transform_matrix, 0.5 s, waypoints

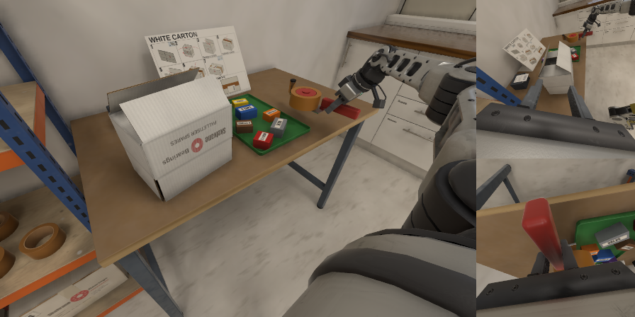R 420 -718 85, 50 1 -87, -4 100 -1, 22. L 460 99 352, 30 -86 -42, -89 -10 -45, 50. Base. Head -38 41. Camera 107 -52 426, 59 -46 -66, -62 -79 0
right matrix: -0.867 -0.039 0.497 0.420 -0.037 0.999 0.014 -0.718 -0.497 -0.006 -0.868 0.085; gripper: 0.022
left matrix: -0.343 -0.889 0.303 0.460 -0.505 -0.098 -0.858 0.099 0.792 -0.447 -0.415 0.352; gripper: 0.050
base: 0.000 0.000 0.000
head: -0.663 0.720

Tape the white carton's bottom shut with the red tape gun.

right matrix: -0.859 -0.042 0.510 0.418 -0.041 0.999 0.014 -0.719 -0.510 -0.009 -0.860 0.088; gripper: 0.000
left matrix: -0.346 -0.888 0.302 0.460 -0.510 -0.092 -0.855 0.099 0.787 -0.450 -0.422 0.352
base: 0.014 0.001 0.111
head: -0.661 0.721
